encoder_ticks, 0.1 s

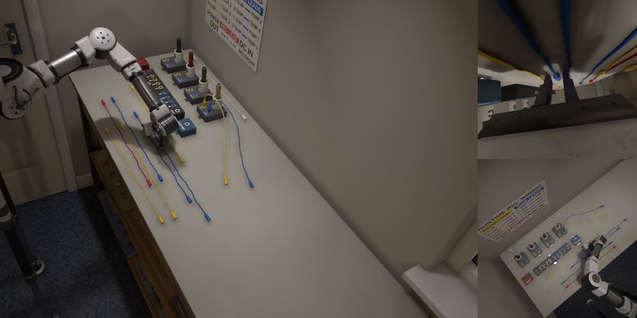R joints -23 104 125 101 -84 -102 16, 709 15 865, 0 76 -64, -100 0 0, 21. Torso joints 666. Base. Camera 228 -1294 2047, 42 59 -69, 86 -49 10
1787,3233,3465,3196,1089,889,2230,21,666,0,0,2048

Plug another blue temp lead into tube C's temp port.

1787,3232,3465,3196,1089,890,2229,0,666,0,0,2048
